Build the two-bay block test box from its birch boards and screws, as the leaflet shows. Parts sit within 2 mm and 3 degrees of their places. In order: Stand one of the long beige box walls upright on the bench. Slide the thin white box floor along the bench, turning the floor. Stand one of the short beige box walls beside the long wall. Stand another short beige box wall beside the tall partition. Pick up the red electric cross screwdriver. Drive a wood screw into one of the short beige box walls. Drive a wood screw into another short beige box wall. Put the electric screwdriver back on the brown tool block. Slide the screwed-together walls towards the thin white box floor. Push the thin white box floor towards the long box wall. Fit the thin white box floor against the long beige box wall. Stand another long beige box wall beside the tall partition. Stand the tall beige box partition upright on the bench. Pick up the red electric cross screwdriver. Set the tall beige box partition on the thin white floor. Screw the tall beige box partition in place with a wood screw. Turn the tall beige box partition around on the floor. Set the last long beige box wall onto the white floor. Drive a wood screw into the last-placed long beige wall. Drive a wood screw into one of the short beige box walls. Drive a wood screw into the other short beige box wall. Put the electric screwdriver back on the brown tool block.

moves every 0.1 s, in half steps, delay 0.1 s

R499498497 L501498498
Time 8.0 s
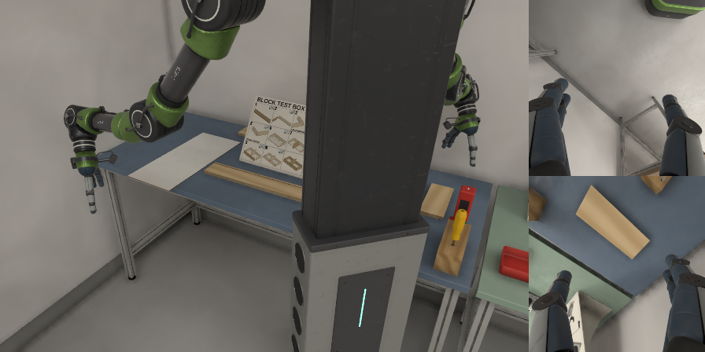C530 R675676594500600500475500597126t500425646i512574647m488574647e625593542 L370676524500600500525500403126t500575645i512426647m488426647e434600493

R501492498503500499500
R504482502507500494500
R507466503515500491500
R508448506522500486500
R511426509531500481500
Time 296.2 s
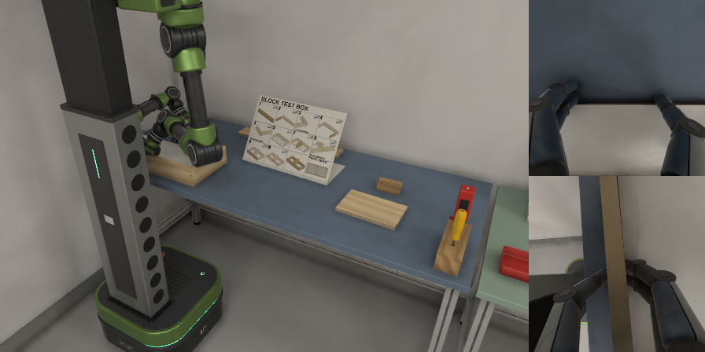C530 R370718654460587530550493586008t500486645i512511646m488511646e447666579 L401723710498600497582500442109t500564646i512438647m488437647e336669653

L491500485
L493500486
L493500486t500501500
L492500488i500500499
L494500489t500501499
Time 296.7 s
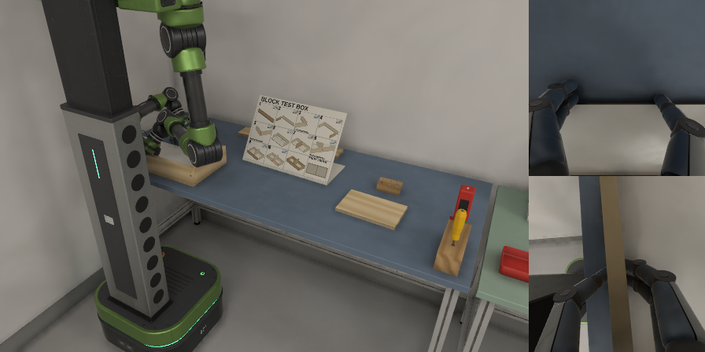C530 R370718654460587530550493586008t500486645i512511646m488510646e447666579 L400723708498600497582500442109t500563646i512438647m488437647e334669650

Li500499500
L495500491
Lt500502499
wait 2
Rt500522489i500482492m500485493 L498500495
Rt500499500i500499500m500499500 L501500498t500502500
Rt500499500i500501500m500501500 L503498503
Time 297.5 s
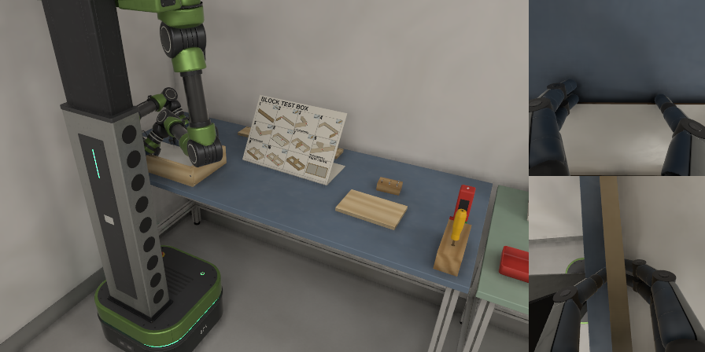C530 R369718653460587530550493586009t500485645i512511647m488510646e447666579 L400723707498600497582500443110t500564645i512437647m488437647e334669650

Rt500498500i500503500m500503500 L505494509500500500500
Rt500498500i500504500m500504500 L510486516
Rt500494500i500510500m500509500 L514478522
R501496498t500489500i500512500m500512501 L516468527t500499500
R504490495t500491500i500510500 L515458529
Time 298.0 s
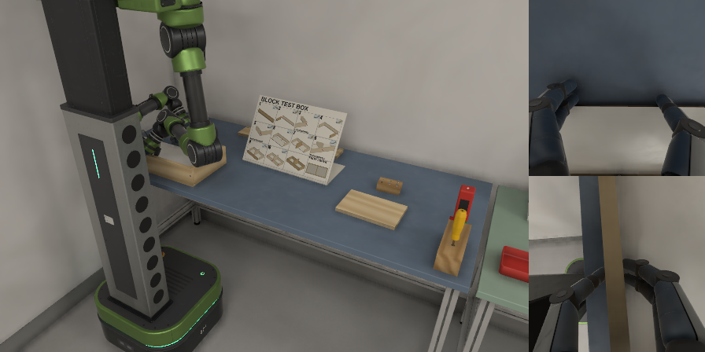C530 R370718654460586530550493586023t500478646i512518647m488517646e447666579 L401721710498600497582500443111t500565645i512437647m488437647e337669653

R511476490t500497500m500507500 L516452532
R516462483 L517448530
R525446478 L519448531
R529434474 L519448531
R531430475 L517452530
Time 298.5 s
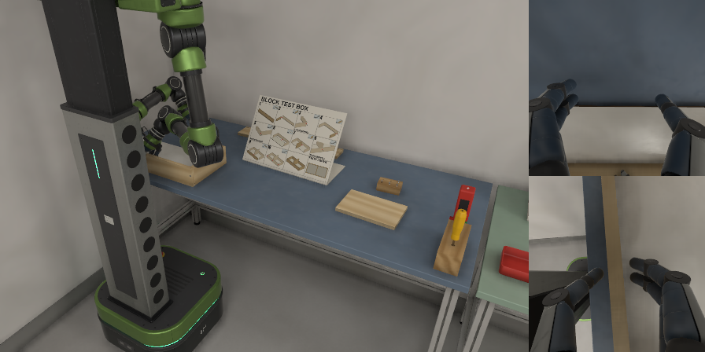C530 R373710651460586531550493586036t500473646i512526647m488526646e449664575 L405711717498600497582500442110t500564645i512437647m488437647e342669661

R529434476 L514456526
R524444480 L512462521
R518458484 L509472515
R511474490 L505482509
hold
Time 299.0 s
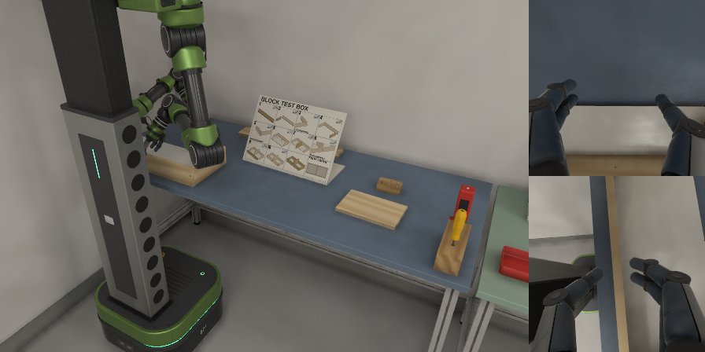C530 R379698647460586531550493586036t500473646i512526647m488526646e450663570 L408703722498600497582500442110t500564645i512437647m488437647e346668666

hold
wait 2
Lt500502501i500499500m500498500
Lt500505501i500495500m500494500
Lt500508500i500492500m500491500
Lt500508500i500491500m500492500
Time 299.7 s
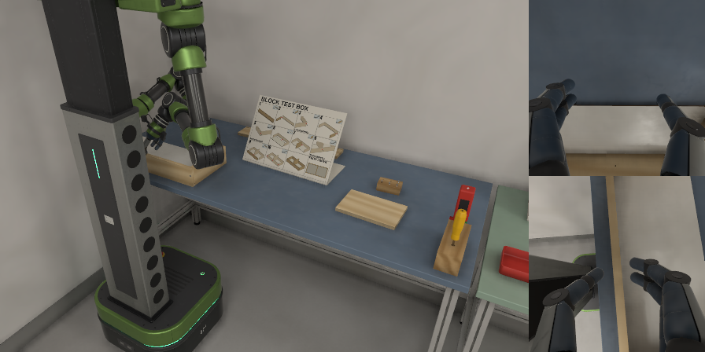C530 R379697647460586530550493586036t500473646i512526647m488526646e450663570 L409702722498600497582500443121t500570646i512431647m488431647e346668666

Lm500495500
hold
hold
hold
L509502513508508497500t500496500i500505500m500504500
L521504527519516493500t500488500i500512500m500512500
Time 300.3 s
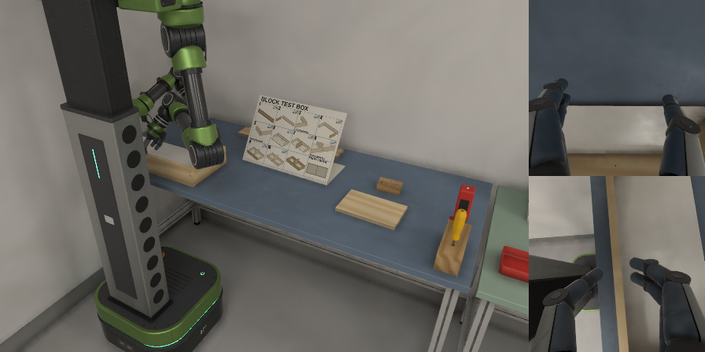C530 R379697647460586530550493586036t500473646i512526647m488526646e450663570 L409702723498600498581500442126t500574646i512427647m488427647e346668667

L538506548530530487500i500512500m500511500
L551508562540540485500t500494501i500502501m500502501
L562508576549548485500t500482502i500514502m500514502
L571506580553554484500t500499500i500502500m500501500
L575500578555558485500t500483501i500515501m500514501
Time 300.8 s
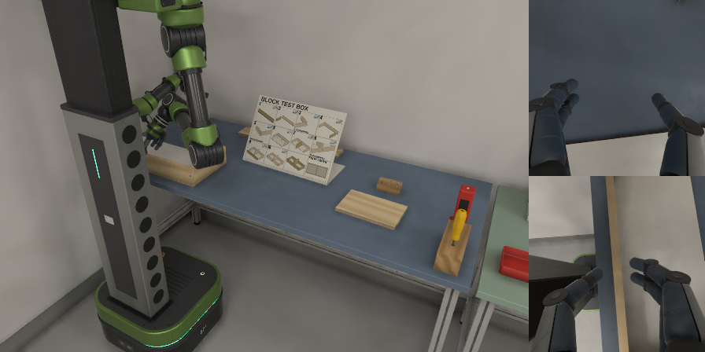C530 R379697647460586530550493586036t500473646i512526647m488526646e450663570 L420704738512596526562513422095t500555648i512444648m488443649e351667671

L577494572557562486500t500506498i500496498m500497498
L579490564556562488500t500493500i500505500m500505500
L579486558555564490500t500510497i500493498m500494498
L579484549554564492500t500507498
L580482542553566493500m500495499
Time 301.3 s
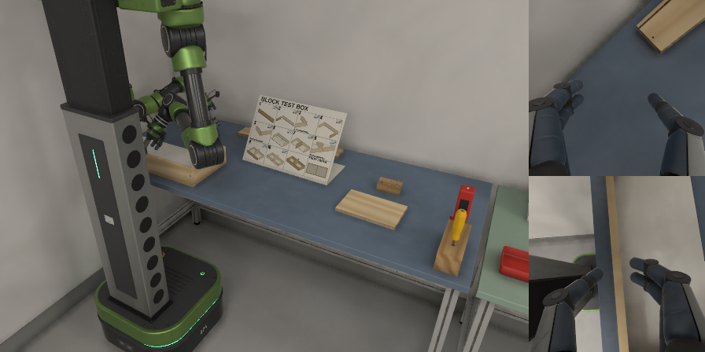C530 R379697647460586530550493586036t500473646i512526647m488526646e450663570 L438702753538578550524544414099t500558646i512442647m488442647e356665676

L577482533552566497500
L579480525551566499500
L577482515550566501500t500501500
L574482507549568502500
L571486499550568505500
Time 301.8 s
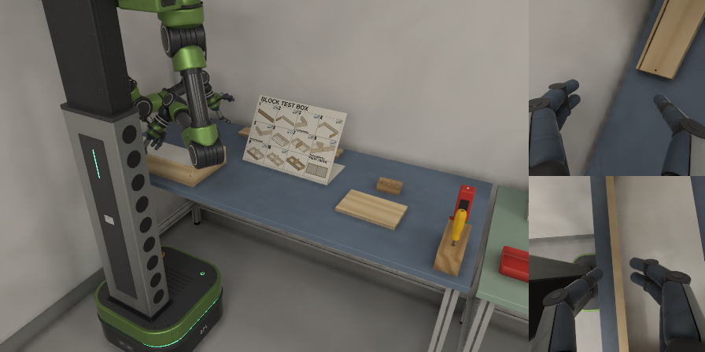C530 R379697647460586530550493586036t500473646i512526647m488526646e450663570 L456698758564558550485574435104t500561645i512440646m488440647e363662680

L567488493550568507500
L562492489547568508500
L560494483546570510500
L554498478545570512500
L548500476544570513500
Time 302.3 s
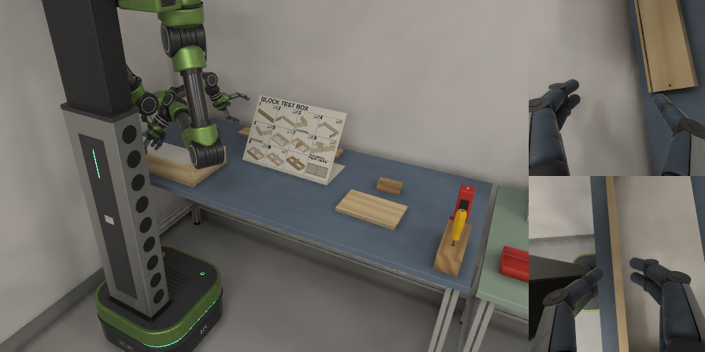C530 R379697647460586530550493586036t500473646i512526647m488526646e450662570 L471696756583548530456588480105t500562645i512440646m488440647e369659684

L543504473545570516500
L539508472545570518500
L533514471544568520500
L528514473541568521500
L521518472541568521500
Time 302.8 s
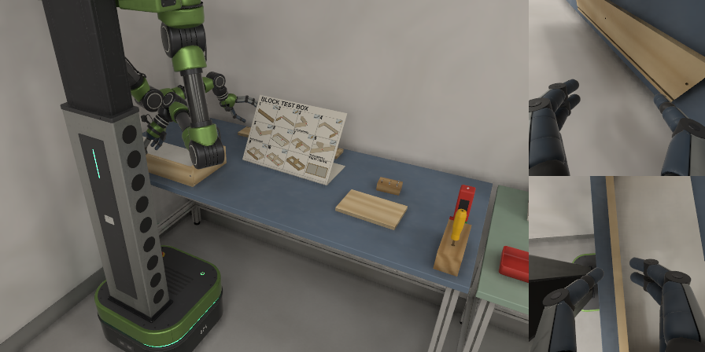C530 R379697647460586530550493586036t500473646i512526647m488526646e450662570 L479699749584554502449579534105t500562645i512440646m488440647e375656686

L516518474542568523500
L509522475541568525500
L505520480540568527500
L501522483540568529500
L498520490540568529500
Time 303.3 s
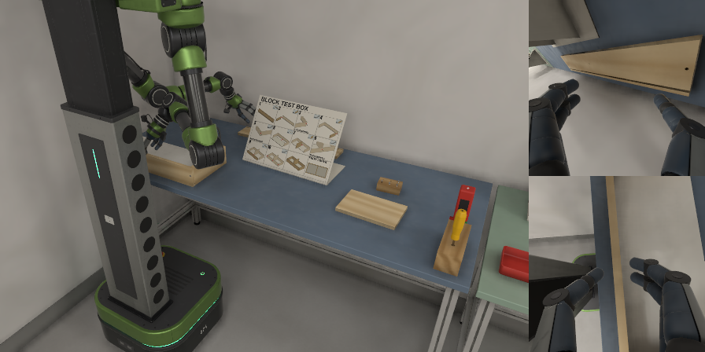C530 R379697647460586530550493586036t500473646i512526647m488526646e450662570 L481704744567572481466553578105t500562645i512440646m488440647e381652688

L494520495539568531500
L492518499541566531500
L488516503540566533500
L485514509540566533500
L484510515539564535500
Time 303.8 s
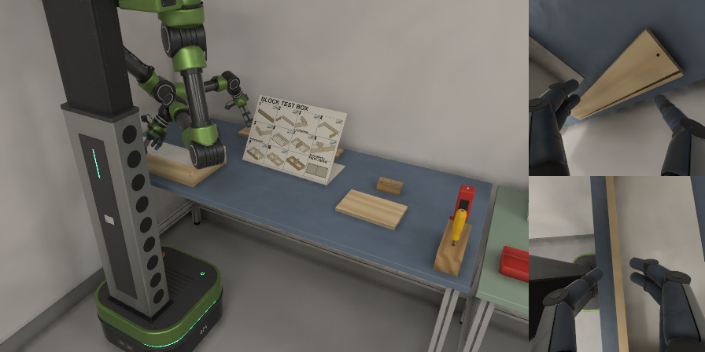C530 R379697647460586530550493586036t500473646i512526647m488526646e450662570 L479709744536591478503522597105t500562645i512440646m488440647e388647690

L485506518539564535500
L486502522537560534500
L487498523534554531500
L489496519528544526500
L491496516521532521500
